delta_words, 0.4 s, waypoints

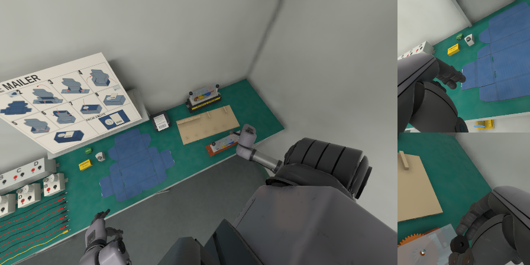R 285 820 306, 1 100 -1, 53 0 85, 26, tips 15 26 124, 22 66 125, 5 68 126, -11 40 58, -27 37 54. L -397 723 -166, 0 100 0, 74 0 -67, 96, tips 15 12 123, 26 -105 124, 5 -106 125, -16 -106 122, -40 -102 103. Base. Camera 1729, 0 93 36, 100 0 0

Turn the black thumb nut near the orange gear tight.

R left 2 up 1 near 1 ccw 54 tipleft 1 close 6t500504501i500497501m500494500r500500507l500500505 L right 0 tipaway 0 B500500500
